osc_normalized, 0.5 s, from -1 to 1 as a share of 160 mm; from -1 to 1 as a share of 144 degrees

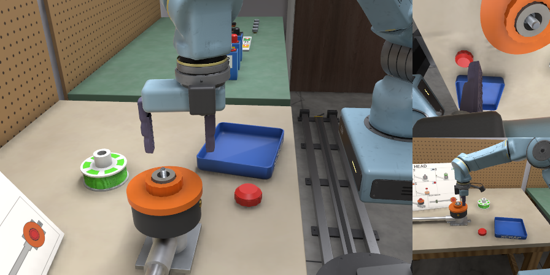R 462 439 165, 0 1 -100, 99 11 0, 72. Camera 382 917 426, 14 -87 -46, -99 -14 -3

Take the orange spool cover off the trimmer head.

[0.130, 0.153, -0.145, 0.000, 0.000, 0.000, -1.00]
